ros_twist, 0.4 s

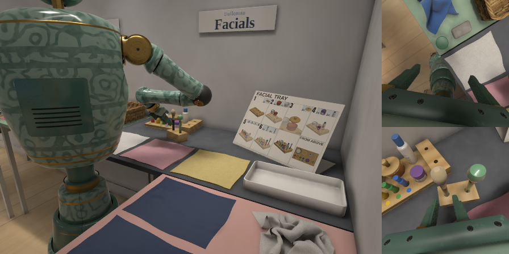R 294 -391 94, 27 -59 -76, -90 -43 2, 32. L 343 59 227, 0 0 -100, 0 -100 0, 110. Base. Camera -855 -193 448, 91 -26 -31, -27 -96 1

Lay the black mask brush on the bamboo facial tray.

right_twist: {linear: {x: 0.005, y: -0.018, z: -0.007}, angular: {x: 0.00, y: 0.00, z: 0.00}}
right_gripper: {position: 0.032}
left_twist: {linear: {x: 0.000, y: 0.000, z: 0.000}, angular: {x: 0.00, y: 0.00, z: 0.00}}
left_gripper: {position: 0.110}
cmd_vel: {linear: {x: 0.000, y: 0.000}, angular: {z: 0.000}}
